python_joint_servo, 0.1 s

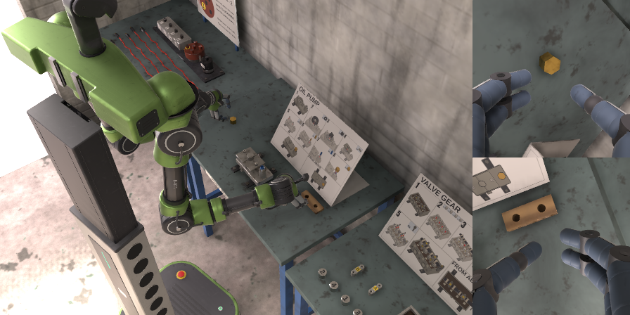R joints 34 -16 111 48 -76 72, 447 -352 988, 44 -16 -88, -48 -87 -8, 18, tips 0 -18 145, 12 17 147, -12 17 146. L joints -3 3 82 -22 -20 -151, 635 211 947, 45 -1 -89, 89 15 44, 39, tips 0 28 145, 12 -28 147, -12 -28 147. Torso joints 817. Base. Camera -474 -1051 2517, 45 49 -75, 68 -73 -8
right.servo_j([0.591, -0.271, 1.929, 0.842, -1.326, 1.253])
right.gripper.move(0.018)
right.move_thumb(0.000, -0.018, 0.145)
right.move_index(0.012, 0.017, 0.147)
right.move_middle(-0.012, 0.017, 0.146)
left.servo_j([-0.046, 0.045, 1.433, -0.387, -0.347, -2.632])
left.gripper.move(0.039)
left.move_thumb(0.000, 0.028, 0.145)
left.move_index(0.012, -0.028, 0.147)
left.move_middle(-0.012, -0.028, 0.147)
torso.move(0.817)
base.move(0.000, 0.000, 0.000)

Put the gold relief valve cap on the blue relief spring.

right.servo_j([0.590, -0.269, 1.927, 0.841, -1.326, 1.254])
left.servo_j([-0.041, 0.194, 1.284, -0.243, -0.540, -2.789])
left.gripper.move(0.040)
left.move_thumb(0.000, 0.029, 0.145)
